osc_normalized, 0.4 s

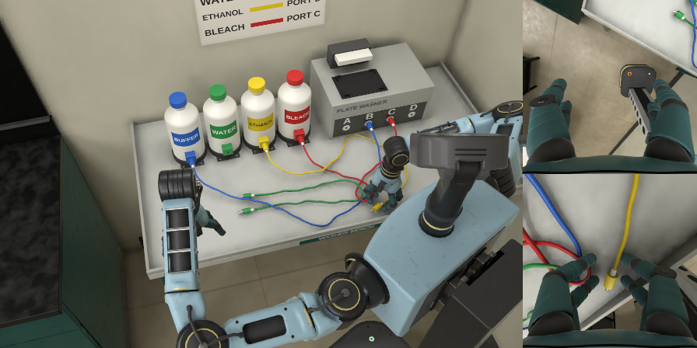R 327 -232 17, -3 10 -99, -97 -23 0, 32, tips 18 -25 131, 19 23 131, -19 24 131, -19 -24 131. L 409 367 316, 0 0 -100, 0 -100 0, 112, tips 19 66 131, 19 -66 131, -19 -66 131, -19 66 131. Base. Camera -165 574 1325, 50 -35 -79, -62 -79 -4

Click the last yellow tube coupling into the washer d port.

[0.005, -0.004, 0.000, -0.055, -0.026, -0.017, 0.39, 0.002, 0.011, 0.004, 0.000, 0.000, 0.000, 0.000, 0.000, 0.000, 0.000, 0.000, 0.000, 0.002, 0.001, -0.001, 0.000, 0.000, 0.000, -1.00, 0.000, 0.000, 0.000, 0.000, 0.000, 0.000, 0.000, 0.000, 0.000, 0.000, 0.000, 0.000, 0.000, 0.000, 0.000]
